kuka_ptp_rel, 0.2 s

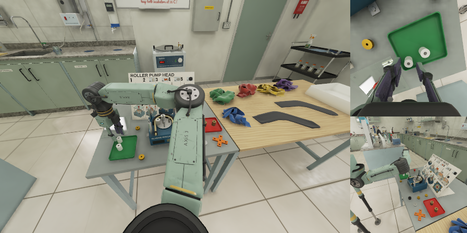R joints 26 107 -90 99 -73 87 7, 692 214 842, 0 0 -100, -91 41 0, 38. Torso joints 572. Base. Camera 240 -15 1311, 75 -13 -65, -18 -98 0

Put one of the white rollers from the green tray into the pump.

PTP_REL {A1 -0.04, A2 -0.36, A3 -0.42, A4 0.20, A5 -0.41, A6 -0.40, A7 0.13}
